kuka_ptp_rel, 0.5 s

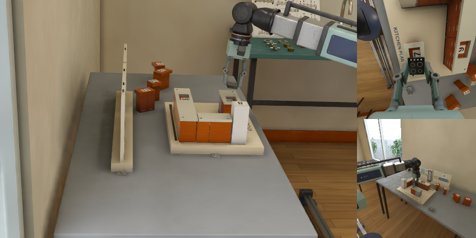R joints 30 99 61 60 6 -96 -116, 569 -272 135, 10 7 -99, 99 -6 10, 37. Torso joints 662. Camera 896 1551 717, -8 -93 -37, -100 6 5

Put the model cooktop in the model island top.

PTP_REL {A1 -0.51, A2 -1.77, A3 -2.4, A4 -2.3, A5 -0.19, A6 2.05, A7 -0.35}
GRIP(0.4)
